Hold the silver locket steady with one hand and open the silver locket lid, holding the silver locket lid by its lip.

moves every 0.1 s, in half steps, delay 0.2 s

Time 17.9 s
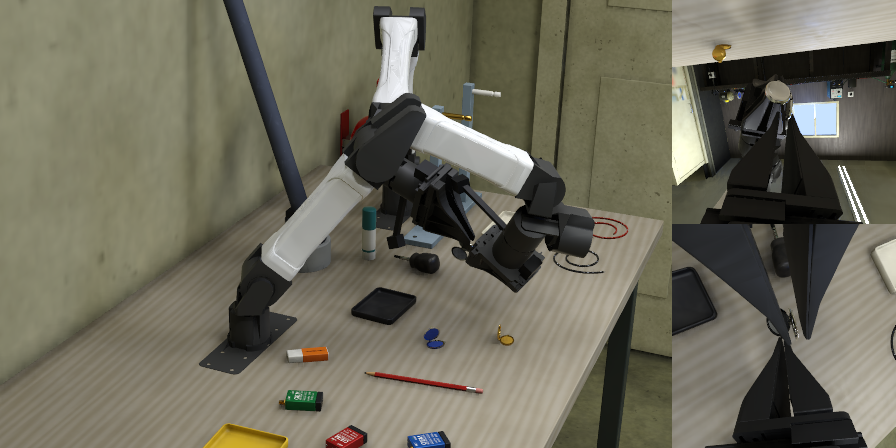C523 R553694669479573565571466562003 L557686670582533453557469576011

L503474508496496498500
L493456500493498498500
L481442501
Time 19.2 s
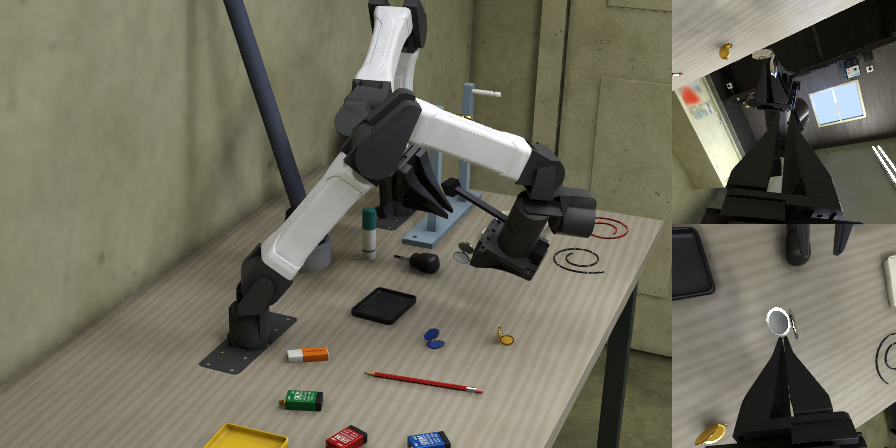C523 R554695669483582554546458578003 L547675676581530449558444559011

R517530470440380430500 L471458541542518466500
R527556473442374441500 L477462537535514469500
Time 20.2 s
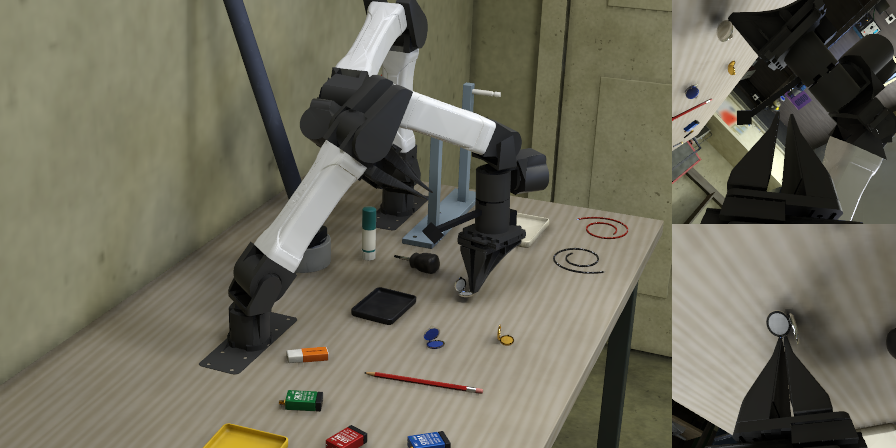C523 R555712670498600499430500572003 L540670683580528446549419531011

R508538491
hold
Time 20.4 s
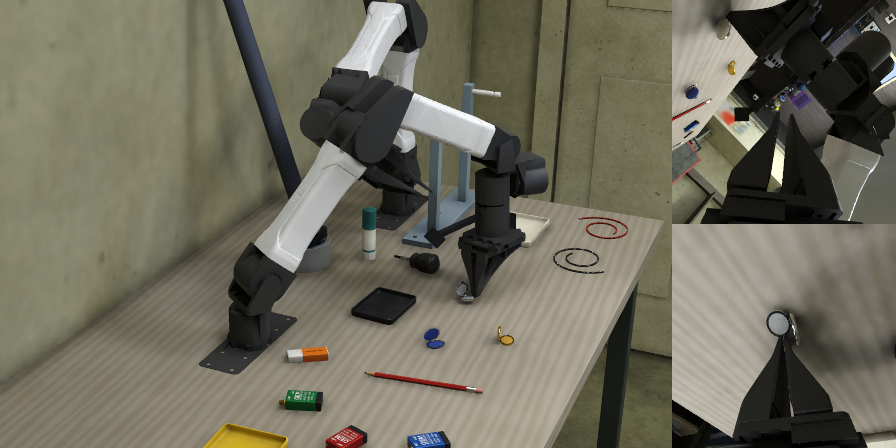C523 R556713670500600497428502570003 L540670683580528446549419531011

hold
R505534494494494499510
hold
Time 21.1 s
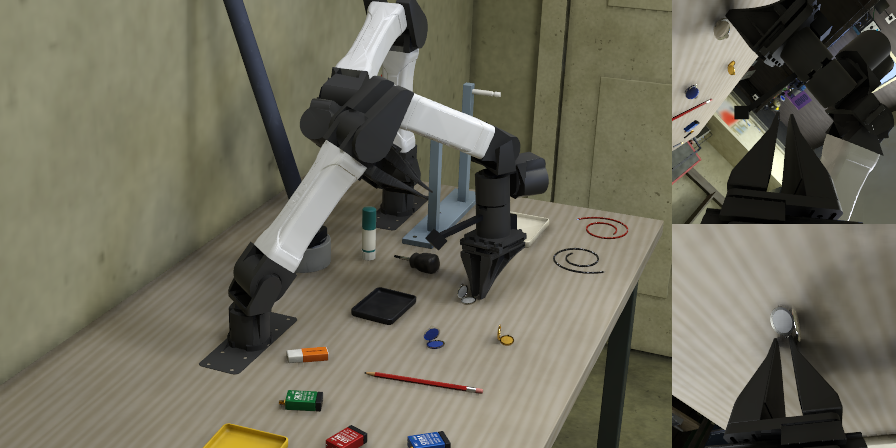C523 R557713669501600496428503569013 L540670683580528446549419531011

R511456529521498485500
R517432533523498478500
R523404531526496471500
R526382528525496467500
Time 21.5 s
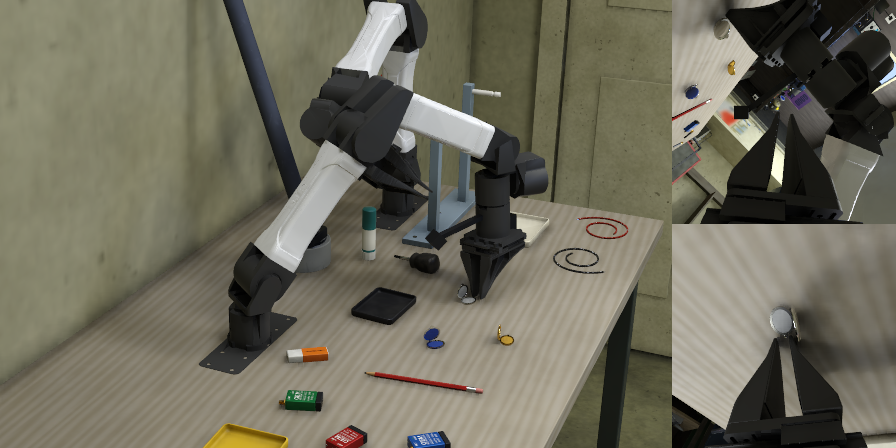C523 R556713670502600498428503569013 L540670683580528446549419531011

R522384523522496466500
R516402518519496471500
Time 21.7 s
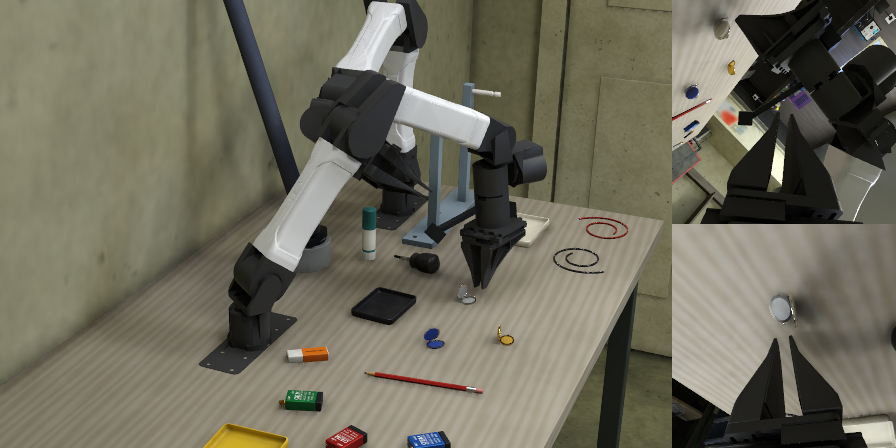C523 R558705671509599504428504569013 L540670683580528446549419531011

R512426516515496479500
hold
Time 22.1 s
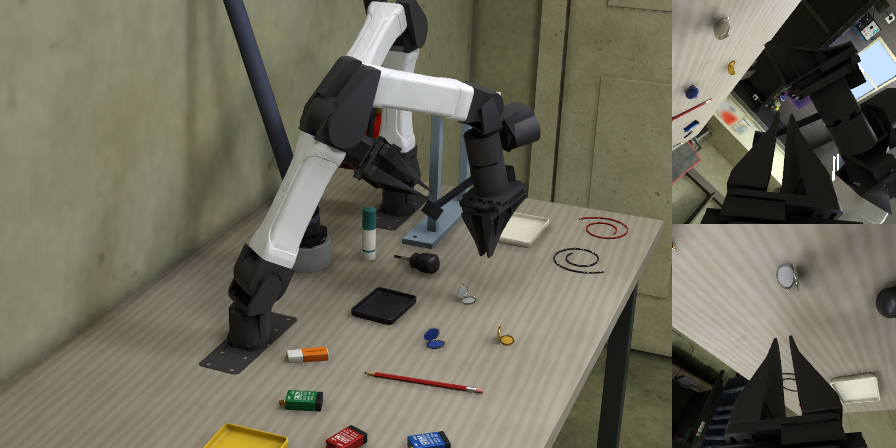C523 R559695672519598508429508570013 L540670683580528446549419531011

hold
hold
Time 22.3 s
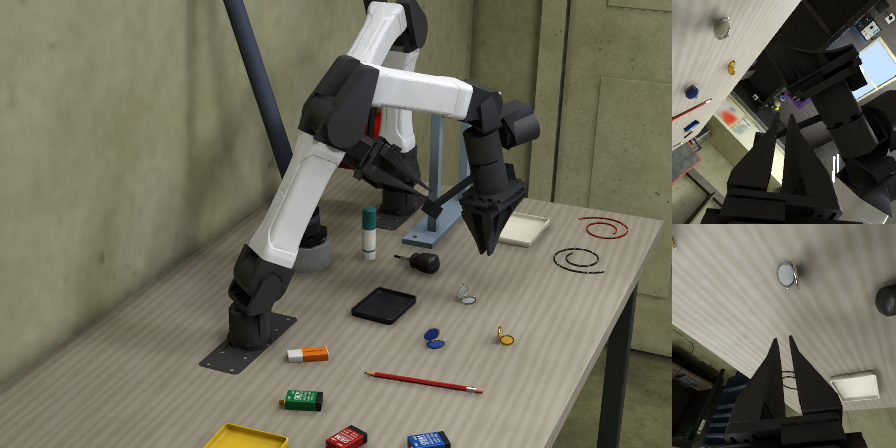C523 R559694672519598509429508570013 L540670683580528446549419531011

hold
hold
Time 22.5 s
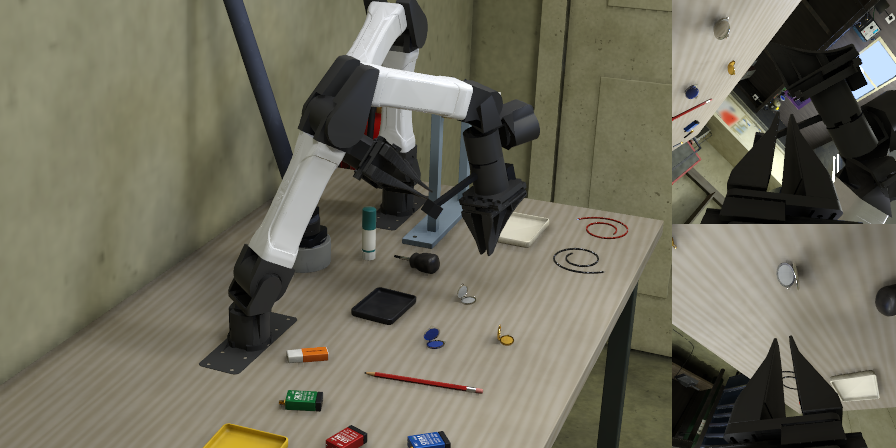C523 R559694672519598509429508570013 L540670683580528446549419531011

hold
hold
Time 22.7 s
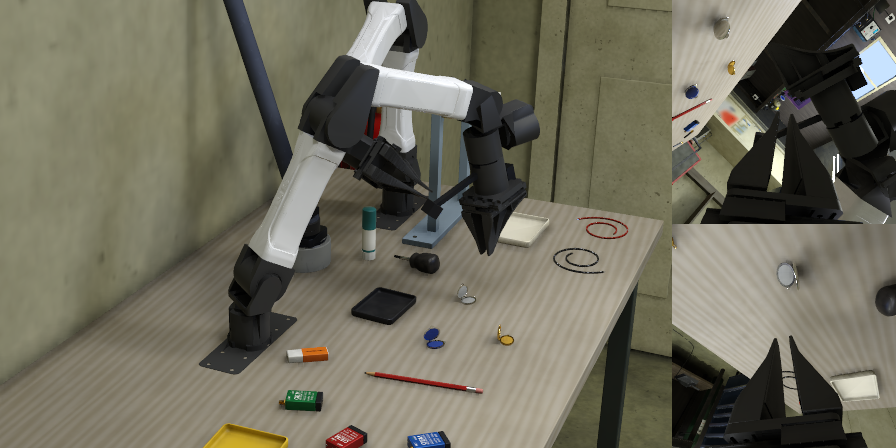C523 R559694672519598509429508570013 L540670683580528446549419531011

hold
hold
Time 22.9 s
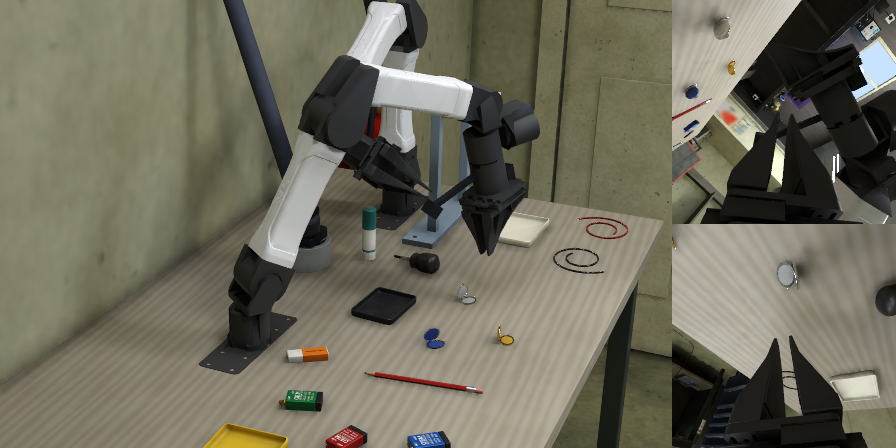C523 R559694672519598509429508570013 L540670683580528446549419531011

done
